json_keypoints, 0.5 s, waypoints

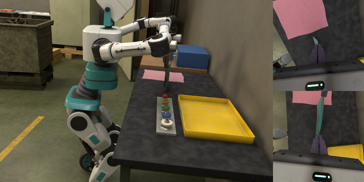R 433 -21 194, 22 34 -91, 93 -35 9, 3. L 504 171 192, 13 8 -99, 93 -35 10, 2. Base. Camera 122 -1426 567, 9 93 -36, 100 -7 7
{"right": {"points": [407.3, -61.7, 303.3, 422.7, -16.8, 192.5, 443.7, -24.8, 194.5]}, "left": {"points": [488.2, 161.6, 310.8, 514.4, 167.2, 193.3, 493.7, 174.9, 191.1]}, "base": [0.0, 0.0, 0.000]}

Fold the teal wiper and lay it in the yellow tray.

{"right": {"points": [395.2, -36.7, 332.0, 429.6, -2.4, 221.6, 448.6, -17.9, 225.5]}, "left": {"points": [535.8, 145.2, 338.1, 573.8, 141.8, 223.9, 558.0, 154.5, 220.1]}, "base": [0.0, 0.0, 0.001]}
